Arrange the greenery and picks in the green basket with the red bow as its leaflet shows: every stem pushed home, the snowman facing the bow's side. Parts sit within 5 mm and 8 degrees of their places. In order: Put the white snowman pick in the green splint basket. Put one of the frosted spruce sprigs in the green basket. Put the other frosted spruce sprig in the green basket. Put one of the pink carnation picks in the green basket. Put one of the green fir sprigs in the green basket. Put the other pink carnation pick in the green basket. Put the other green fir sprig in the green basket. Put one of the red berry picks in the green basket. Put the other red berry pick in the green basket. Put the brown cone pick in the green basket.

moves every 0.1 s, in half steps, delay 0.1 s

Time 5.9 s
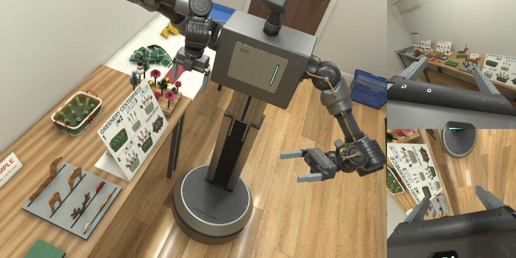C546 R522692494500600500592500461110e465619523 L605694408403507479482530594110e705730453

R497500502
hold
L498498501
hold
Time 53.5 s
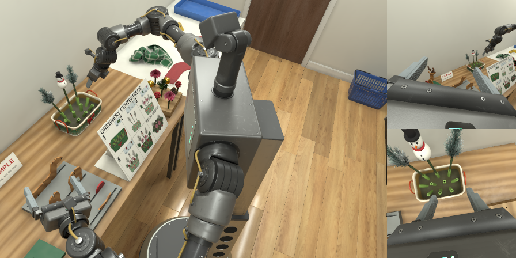C546 R411763566460589521534493594071e483682585 L431694373437507577575530558110e517730303

R591504586501524506500
R593504587500526507500
R594502585501526506497
R595500581501526506500
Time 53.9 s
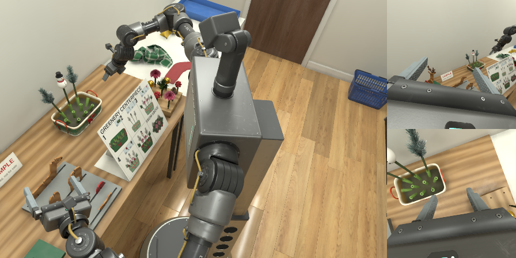C546 R428763582460587528550495587071e502680594 L431694373437507577575530558110e517730303

R596500579499526504500
R597500578499528504500
R600500580500530503500
R601500576500530503500e592480510
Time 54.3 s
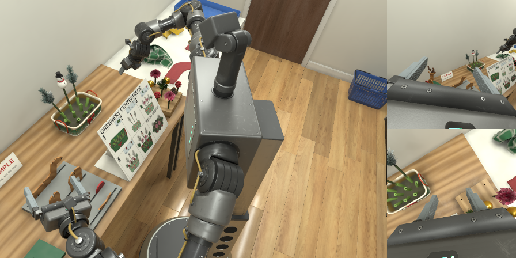C546 R449763600463586536567497574068e525675599 L431694373437507577575530558110e517730303

R602500574499530504500
R600504573499530504500
R600508570499530502500
R587516561499526502500
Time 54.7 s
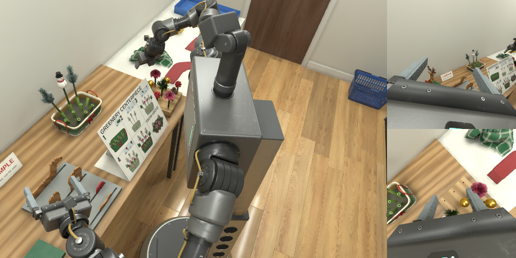C546 R466764612468585542579499562068e538672599 L431694373437507577575530558110e517730303

R570522550499520502500
R544524534500512500500e524500498
R523520519500506500500
R507512507
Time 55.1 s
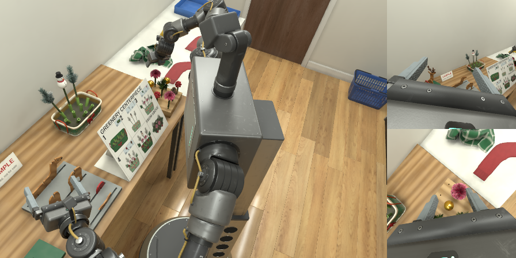C546 R479768621473585545586500551068e547670599 L431694373437507577575530559110e517730303

hold
R500500500
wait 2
R502510504
R504522508
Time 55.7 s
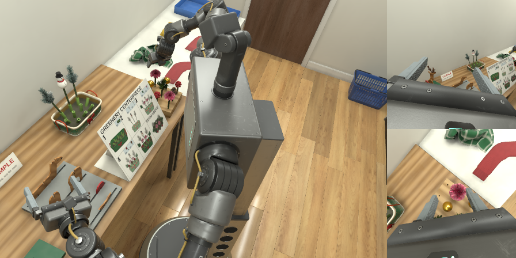C546 R479769621473585545586500551068e547670599 L431694373437507577575530559110e517730303

R508544513
R510558517
R510568520502500501500
R506566519
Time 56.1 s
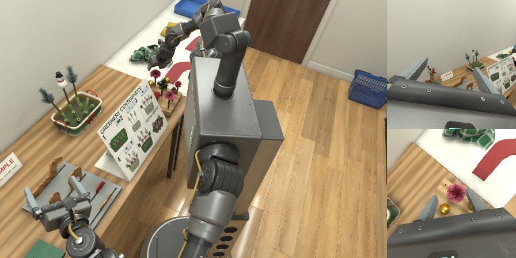C546 R480776624473585545586500551068e544672599 L431694373437507577575530559110e517730303

R501558516
R497546510
R497532508
R496522505
